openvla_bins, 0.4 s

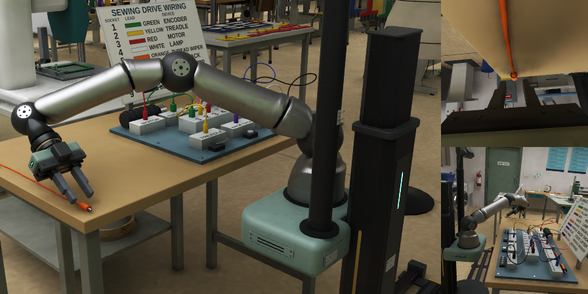R -302 102 1189, 60 74 -30, 67 -25 70, 31. Base. Camera 539, 1 -94 -34

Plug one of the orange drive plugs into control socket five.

132 139 128 127 128 126 72 128 128 128
